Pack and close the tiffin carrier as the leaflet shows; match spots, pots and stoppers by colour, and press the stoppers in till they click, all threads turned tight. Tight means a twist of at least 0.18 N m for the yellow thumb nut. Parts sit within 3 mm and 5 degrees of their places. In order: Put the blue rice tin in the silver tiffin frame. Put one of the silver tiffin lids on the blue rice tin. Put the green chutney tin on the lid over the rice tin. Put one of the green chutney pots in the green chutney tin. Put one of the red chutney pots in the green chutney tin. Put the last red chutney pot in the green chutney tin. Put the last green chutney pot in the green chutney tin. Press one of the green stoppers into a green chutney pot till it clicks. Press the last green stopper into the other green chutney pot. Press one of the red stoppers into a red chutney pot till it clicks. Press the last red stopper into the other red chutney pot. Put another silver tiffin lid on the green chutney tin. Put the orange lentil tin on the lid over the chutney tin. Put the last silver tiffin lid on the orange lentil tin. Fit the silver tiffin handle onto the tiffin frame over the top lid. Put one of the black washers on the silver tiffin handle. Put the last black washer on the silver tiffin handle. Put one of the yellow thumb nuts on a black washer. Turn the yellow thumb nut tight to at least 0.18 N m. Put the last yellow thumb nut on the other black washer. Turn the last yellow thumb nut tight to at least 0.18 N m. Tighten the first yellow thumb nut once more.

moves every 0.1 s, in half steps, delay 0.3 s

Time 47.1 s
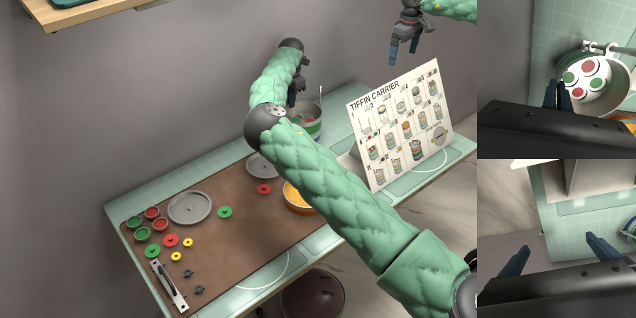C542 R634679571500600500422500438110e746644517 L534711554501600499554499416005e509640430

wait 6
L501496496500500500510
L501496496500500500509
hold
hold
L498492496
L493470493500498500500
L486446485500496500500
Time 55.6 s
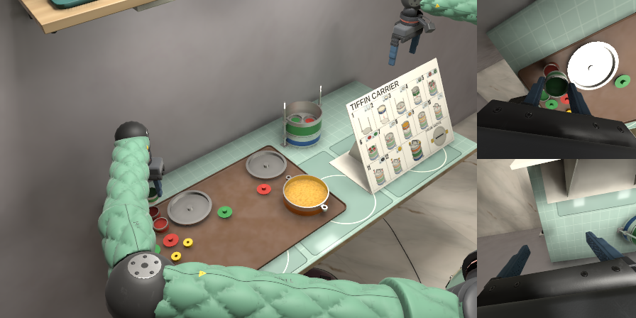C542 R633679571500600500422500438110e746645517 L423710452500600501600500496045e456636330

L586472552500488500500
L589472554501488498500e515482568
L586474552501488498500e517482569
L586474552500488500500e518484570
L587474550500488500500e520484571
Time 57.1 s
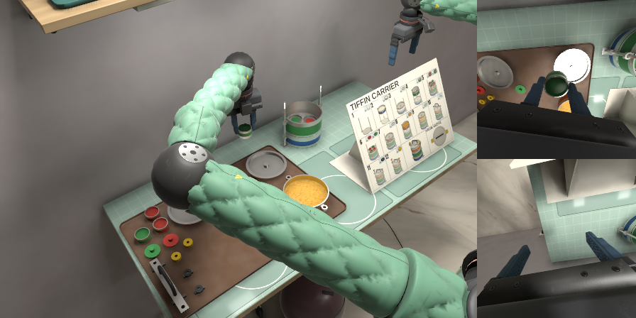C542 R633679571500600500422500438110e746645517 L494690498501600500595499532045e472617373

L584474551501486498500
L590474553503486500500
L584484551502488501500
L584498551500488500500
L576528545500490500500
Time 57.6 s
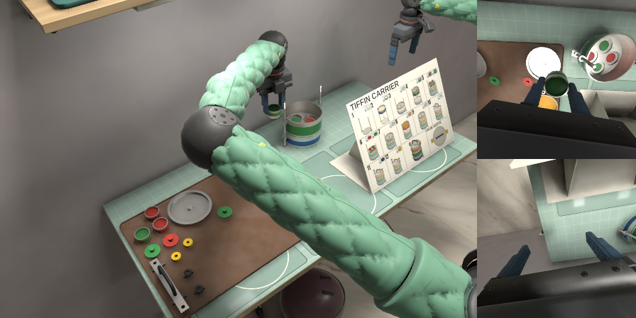C542 R633679571500600500422500438110e746644517 L519684513501600500590499543045e484611391

L570554540501490498500e549532575
L557570534501492498500
L549578528502494501500
L532568518502494501500
L519552508
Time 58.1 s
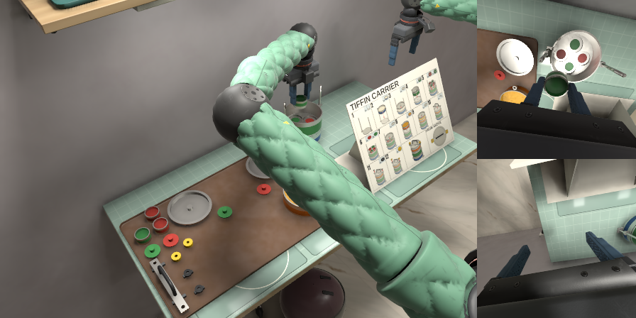C542 R633679571500600500422500438110e746644517 L540688527500600500585500553045e497612408

L506534502
L502520497
hold
L501498498
L501496498
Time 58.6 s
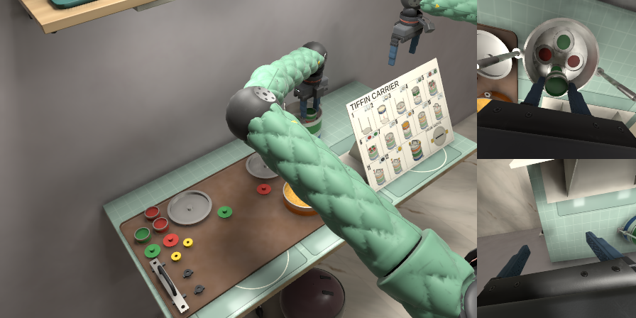C542 R633679571500600500422500438110e746644517 L548705532500600500583500556045e501620417

hold
hold
hold
L498496496
hold
L498496496
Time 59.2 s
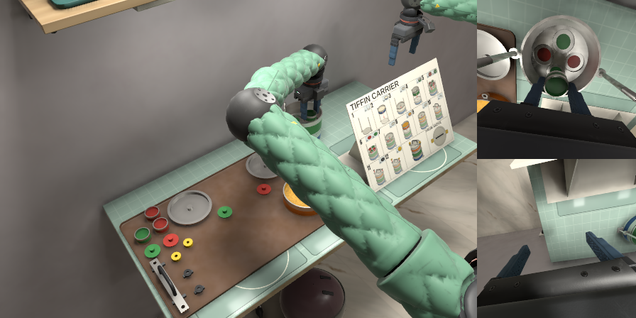C542 R634679571500600500422500438110e746644517 L548707532500600500583500556045e501621417

hold
hold
hold
L501518498
L501540498
L500544500
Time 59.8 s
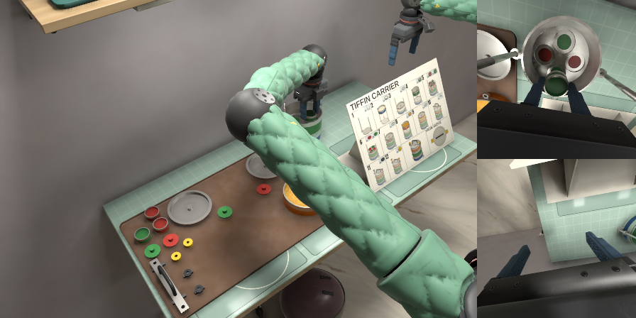C542 R633679571500600500422500438110e746644517 L548707532500600500583500556045e501621417

L498532499
L501520496
L501510496
L500502497
L500500497
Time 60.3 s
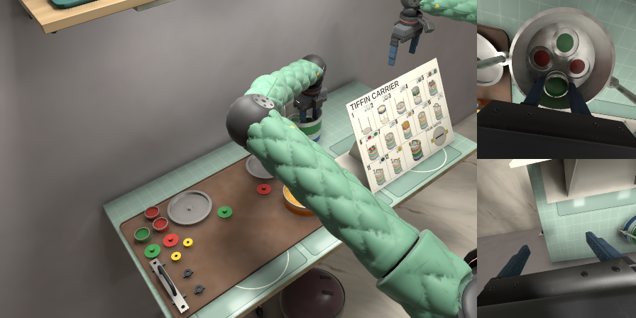C542 R633679571500600500422500438110e746644517 L548716533500600500583500556045e501626419

hold
hold
hold
L500496497500500500510
L500496497500500500508
hold
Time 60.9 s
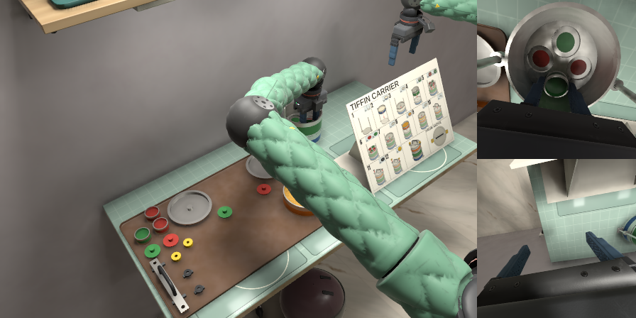C542 R633679571500600500422500438110e746644517 L548718532500600500583500556045e501627419

hold
L500482497
L500454497
L493424493e510472497
L485404487501498498500
L463408473500496500500
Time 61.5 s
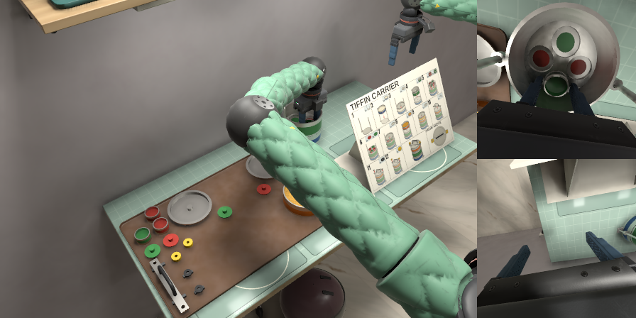C542 R633679571500600500422500438110e746644517 L548717532500600500583500556053e501626419

L436434456500494500500
L417460445500492500500
L407476440500490500500
L407486440500490500505
L406496439500492500500e457506447
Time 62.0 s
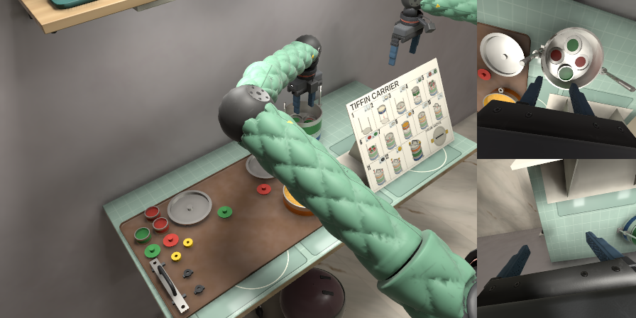C542 R634679571500600500422500438110e746644517 L540696527500600501581499558053e496615409

L408504439498492499500
L410508440498492499500
L408514439500492500500
L408516439500490500500
L407516438500490500500e468520452
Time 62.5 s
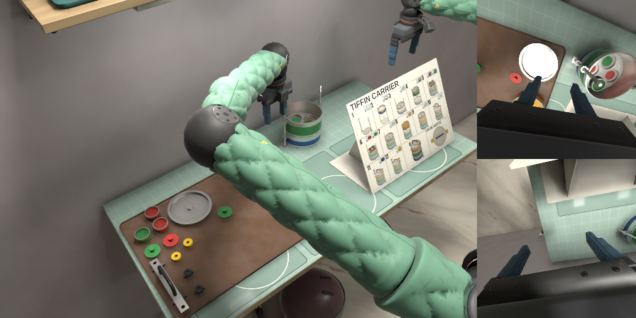C542 R634679571500600500422500438110e746644517 L515694511501600501576499565058e482613390

L409514442499492502500e473518456
L407514440499492502500e471524455
L410516440500492500500e473524456
L408516439500490500500e476524455
L409514442500490500500e477526456
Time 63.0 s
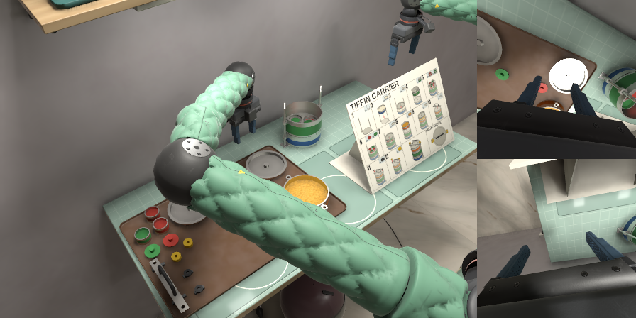C542 R633679571500600500422500438110e746645517 L489698495500600501570499571058e471617371

L407516440500492500500e479528458
L407518438500492500500e481526462
L408518439500492500500
L408516439500492500500
L406516439499490502500
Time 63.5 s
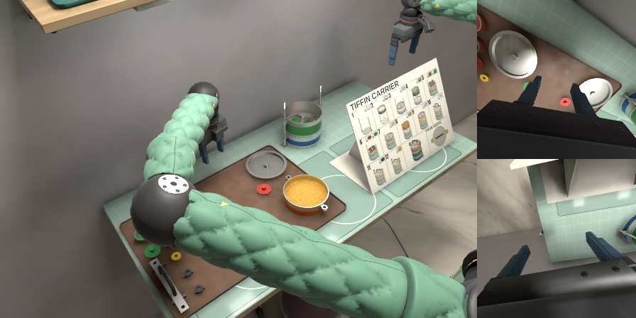C542 R633679571500600500422500438110e746645517 L467703481501600501565499576058e464622354

L409516442499490502500e490524473
L408518439500492500500e490524476
L410516440502492501500e490526476
L415524444502492501500e491526486
L430536454500494500500e492530497
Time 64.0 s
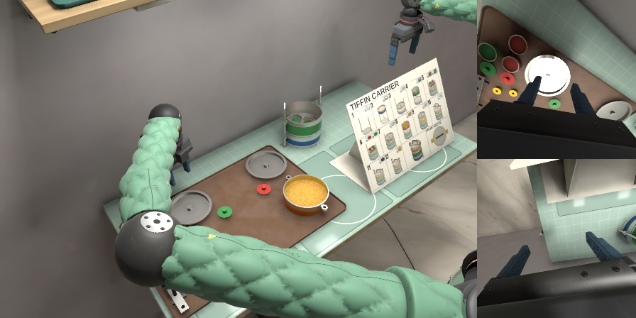C542 R633679571500600500422500438110e747645517 L438709463501600500557500582058e459627340

L450540467500494500500
L477536484
L493522493
L500508497
hold
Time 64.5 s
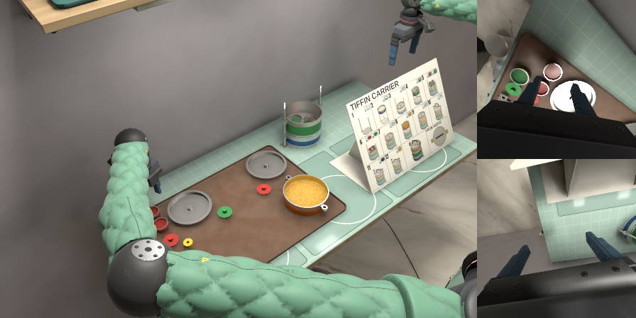C542 R633679571500600500422500438110e747645517 L418717450501600501552499585058e457633332

hold
hold
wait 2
L503498500
hold
hold
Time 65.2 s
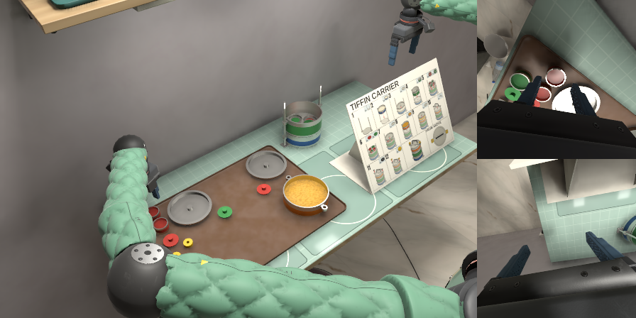C542 R633679571500600500422500438110e746645517 L417721450501600501552499586058e457635332

hold
L501516496
L499532494499500502500
L499538494
L498532496
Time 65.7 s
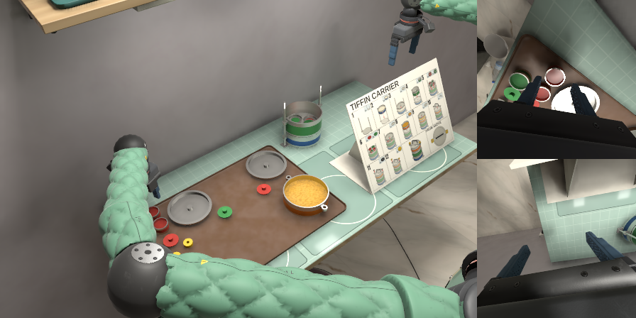C542 R633679571500600500422500438110e747645517 L417721450501600501552499586058e457635332

L500522497
L500510497
L501504496
L501502496500500500460
L501500498500500500460
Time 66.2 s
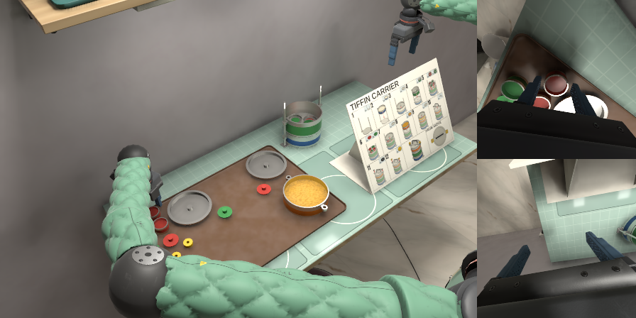C542 R633679571500600500422500438110e747645517 L417730450500600500552500586058e456638333

L501500498500500500460
L500500497500500500490
L500500497500500500490
L500500497500500500490
hold
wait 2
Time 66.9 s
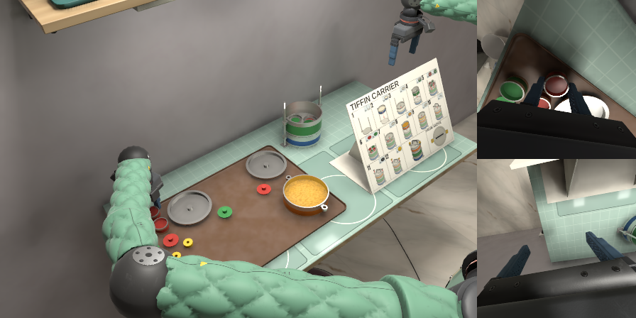C542 R633679571500600500422500438110e747645517 L417731450500600500552500586046e456639333

L504474501
L513446507500496500500
L535430523502490501500e508468526
L557432537500486500500
L574442548500482500500
L579458555500478500500
L581464556500476500500e516474563
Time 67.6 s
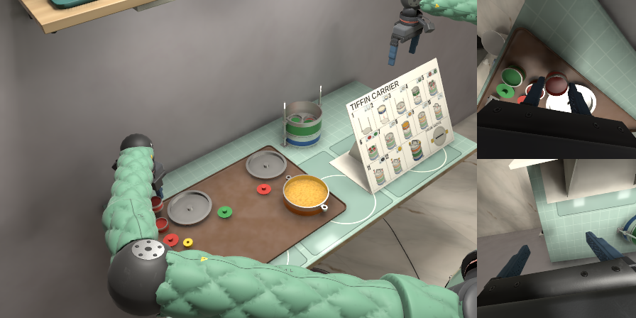C542 R633679571500600500422500438110e747645517 L422720453500600501547500588046e457634333

L581462556500478500500
L583462555501478498500
L582462554501478498500
L577462553500478500500
L581464556500478500500e526476573
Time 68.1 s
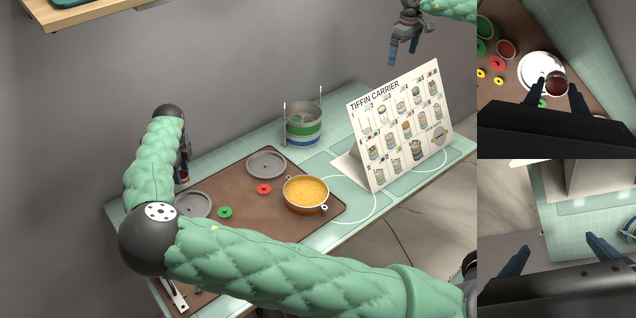C542 R633679571500600500422500438110e746645517 L442710467499600500530500595046e461625344

L581466556501478498500e529476573
L581462556501478498500
L582462554500478500500
L582462554500478500500
L580464553501478498500
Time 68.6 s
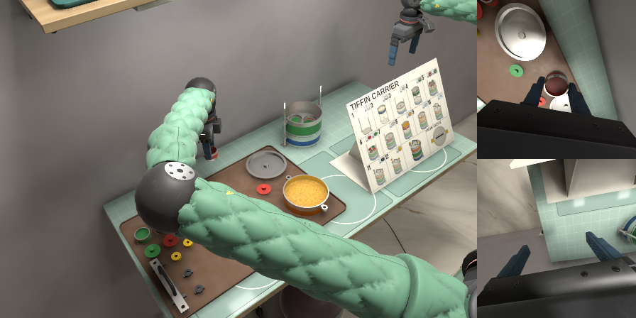C542 R633679571500600500422500438110e746645517 L466700485500600500507500600046e467617359

L577464553501478498500e542480575
L579464555500478500500e547480578
L579462555502478501500e547486578
L582462554500478500500e550488578
L581462556500478500500
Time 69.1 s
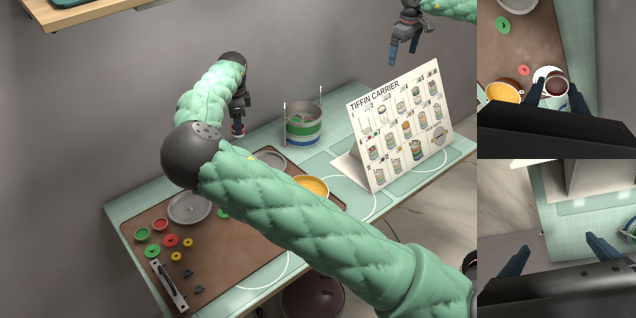C542 R633679571500600500422500438110e746645517 L488691501500600500486500599046e476609375

L581464556501478498500
L580464553503478500500
L582464554502478501500
L579468555500478500500
L585478556501476498500
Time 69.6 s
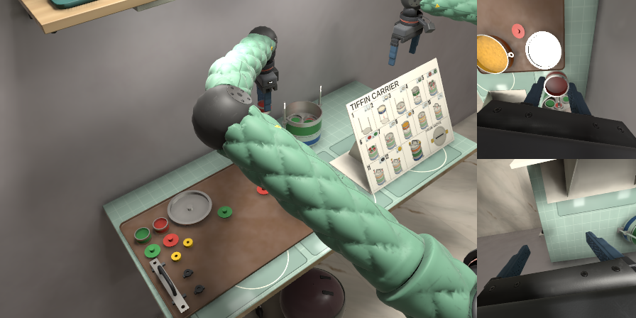C542 R634679571500600500422500438110e746644517 L511681517500600500465500594045e489603391

L576498552502478501500
L556538538500484500500e548530567
L532576521501492498500e525546555
L511596505
L500594497
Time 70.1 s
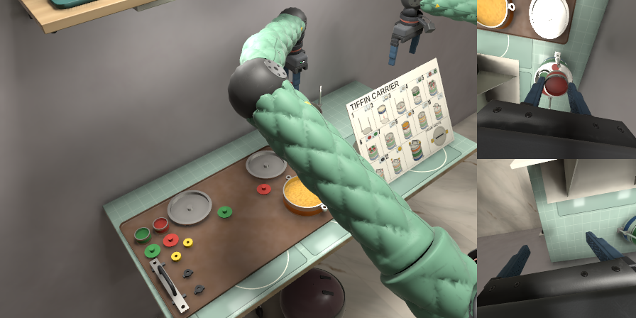C542 R634679571500600500422500438110e746644517 L533678533499600500446500584045e505600408

L499578494
L501556496
L502534497
L500520497
hold
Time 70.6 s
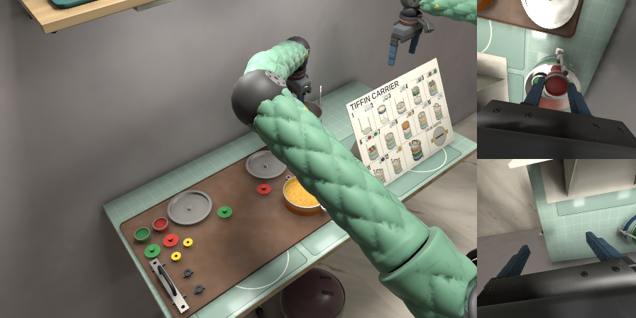C542 R633679571500600500422500438110e746644517 L535702534500600500445500583045e505609415

hold
L500496497500498500500
hold
hold
hold
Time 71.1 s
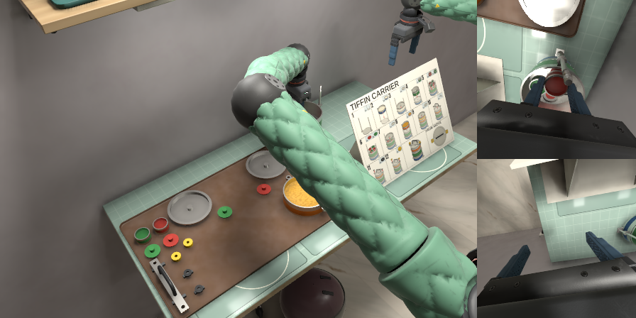C542 R633679571500600500422500438110e746644517 L535706535500600500444500583045e505612416

hold
L499496494
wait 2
L500494497
hold
L500496497
L500510497
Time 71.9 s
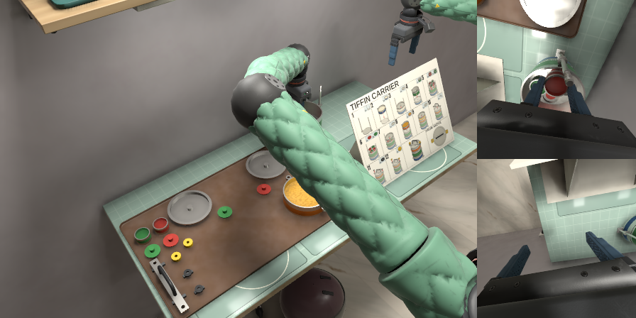C542 R633679571500600500422500438110e746644517 L535706534500600500444500583045e505612416

L500532500
L502542501
L500538500
L500526497
L501514496
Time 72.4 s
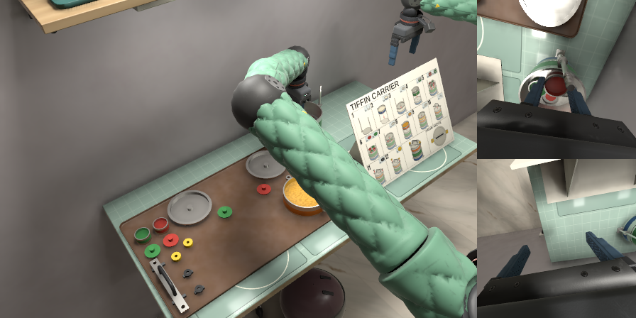C542 R634679571500600500422500438110e746644517 L535710535500600500444500583045e505614417

L502506497
L502502497
L500500497
hold
hold
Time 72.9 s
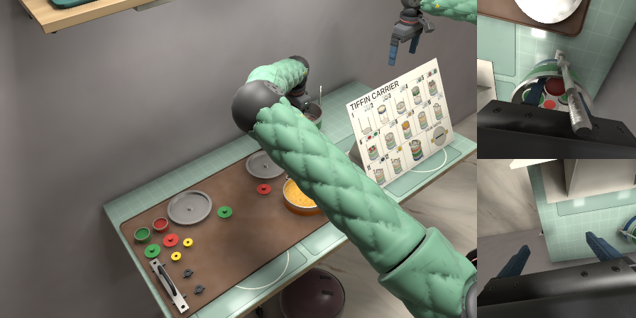C542 R633679571500600500422500438110e746644517 L535717535500600500444500583045e505617418

hold
L500496497500500500510
L500496497500500500508
hold
hold
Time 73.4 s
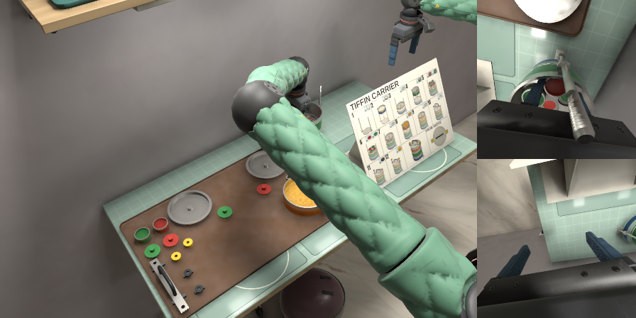C542 R633679571500600500422500438110e746644517 L535718535500600500444500583045e505618418

L501482496
L499454494502502501500
L494424491502504501500
L485402484500510500500
L473398473500516500500
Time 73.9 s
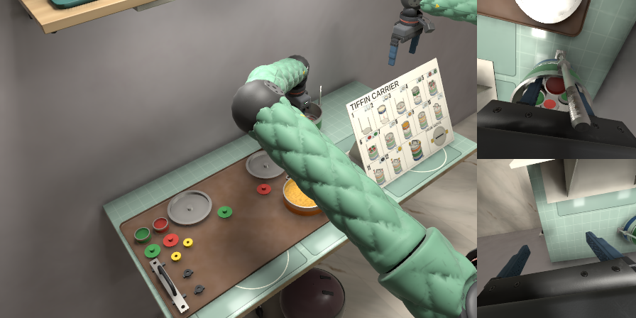C542 R633679571500600500422500438110e746644517 L535715535500600500444500583053e505617418

L460398464500522500500
L448420453498530499500
L438450443498538499500e463496456
L425480433500544500505
L421502428499546502500
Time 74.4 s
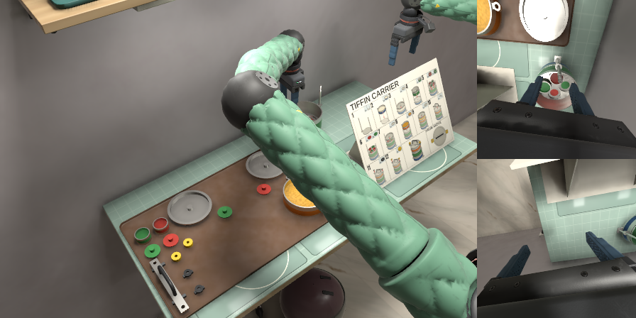C542 R633679571500600500422500438110e746644517 L528690529500600501457499590053e501606408

L421516428499546502500
L419520427500548500500
L418522426500548500500
L419522424500548500500
L424520428500548500500e457534444
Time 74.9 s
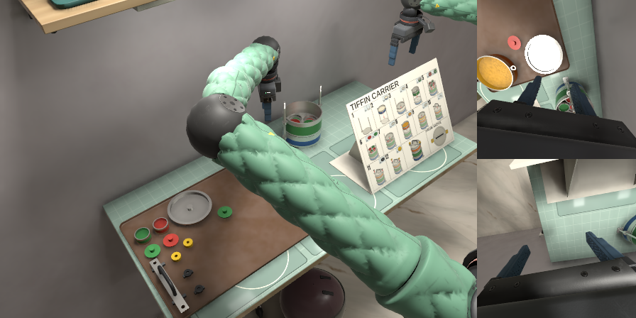C542 R633679571500600500422500438110e746644517 L508689511499600500498500600058e486606390

L421520428499548502500e461532445
L419520427499548502500e464534444
L419522427500548500500
L421520428500546500500
L419520427500546500500
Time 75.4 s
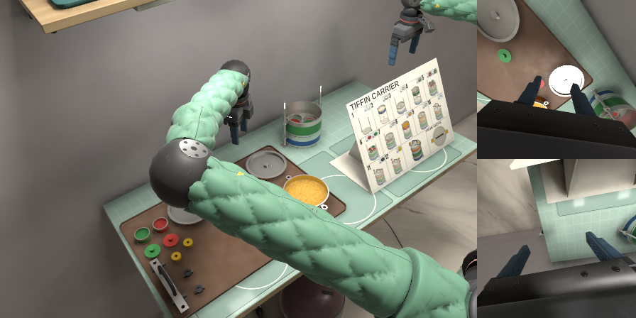C542 R633679571500600500422500438110e746644517 L486695491499600501543500590058e471613369

L419522424500548500500e474536444
L421522428499548502500
L421520428499548502500
L418522426500548500500
L419522427500548500500e485534449
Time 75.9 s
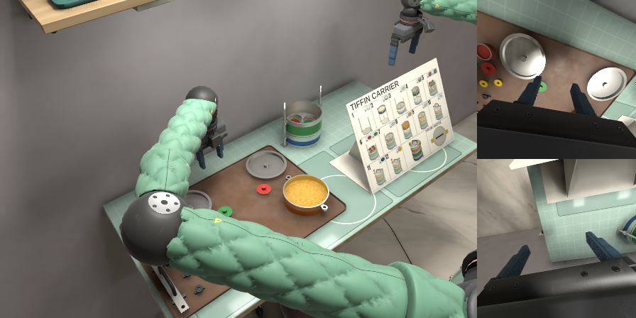C542 R633679571500600500422500438110e746645517 L464702471500600501578500562058e462622347

L419522427499548502500e488530455
L423520429499546502500e490530459
L421524425500548500500e491534454
L428530433500544500500e493532465
L439540444500536500500
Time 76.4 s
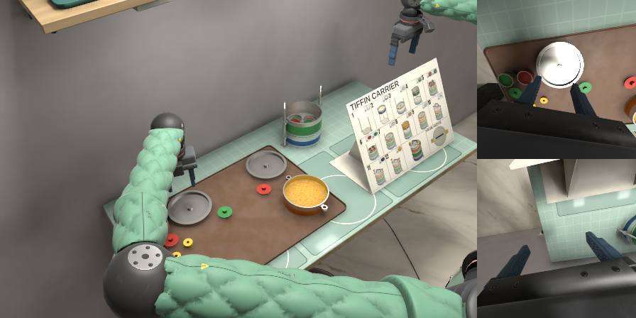C542 R633679571500600500422500438110e747645517 L442708452499600501598501521058e457631329

L458540462500524500500
L481534482499512502500
L496522495
L501508498
hold
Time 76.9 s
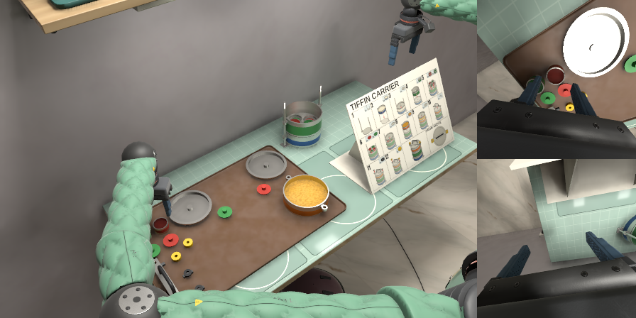C542 R633679571500600500422500438110e746645517 L426718438500600501599500489058e456639316

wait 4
L501498498
hold
L501498498
hold
hold
L501516498501500498500
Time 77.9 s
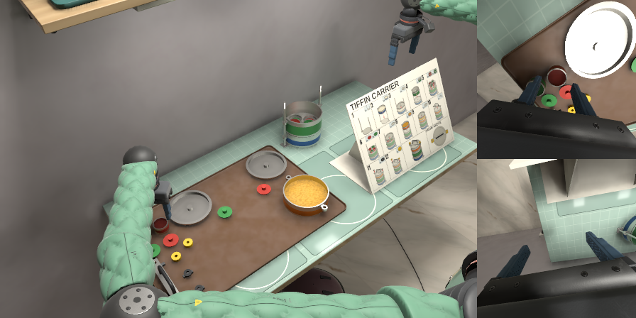C542 R633679571500600500422500438110e746645517 L425721438499600500599501487058e455640316

L501534498
L502538497
L501530498
L501520498
L501512498
L501504498501500498500
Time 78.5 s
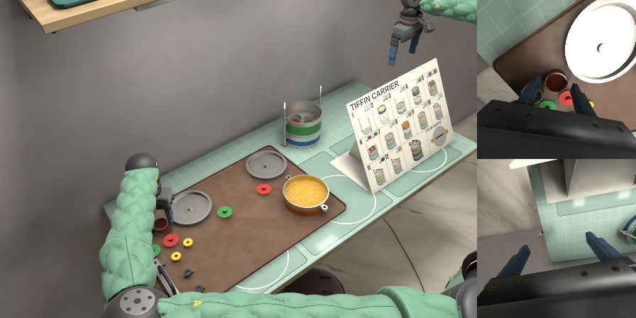C542 R633679571500600500422500438110e746645517 L426728438500600500599500487058e455642317

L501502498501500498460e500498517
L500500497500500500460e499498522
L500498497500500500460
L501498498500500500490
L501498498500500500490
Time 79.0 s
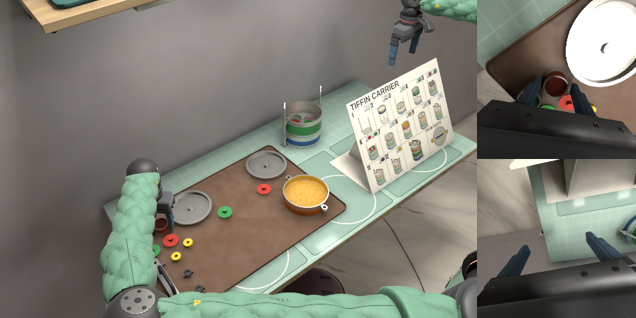C542 R633679571500600500422500438110e746645517 L426731438501600501599500487047e455643317

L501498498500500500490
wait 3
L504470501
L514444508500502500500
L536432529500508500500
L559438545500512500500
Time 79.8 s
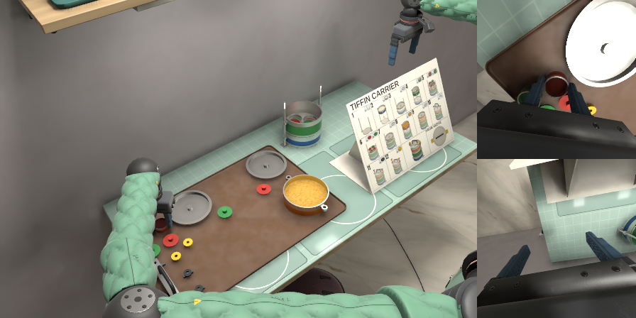C542 R633679571500600500422500438110e746645517 L426731438501600501599499487045e455643318

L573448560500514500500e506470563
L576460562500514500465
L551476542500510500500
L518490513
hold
